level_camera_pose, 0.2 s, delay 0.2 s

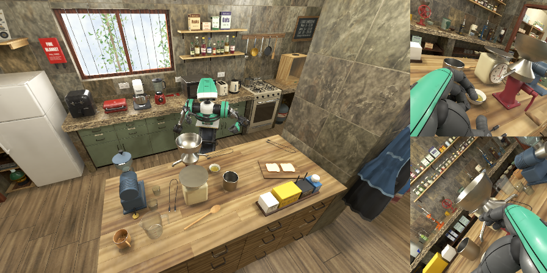R -98 809 1417, 81 10 -58, -58 -3 -81, 96, tips 15 -12 123, 21 106 124, 4 106 125, -13 107 122, -28 104 102. L 227 925 1373, -85 46 -26, -15 26 95, 15, tips 17 -27 107, 17 -68 108, 6 -44 75, -10 -40 67, -22 -39 60. Base. Camera 1155, 0 58 81, 100 0 0
R476702604581510442442497419096t500500500i500500500m500500500r500500500l500500500 L557731593415546474485526595015t500500500i500500500m500500500r500500500l500500500 B500500500

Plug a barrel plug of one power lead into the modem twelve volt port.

L540747583427561470487530595012t500499500i500502500m500500499r500500499l501500500
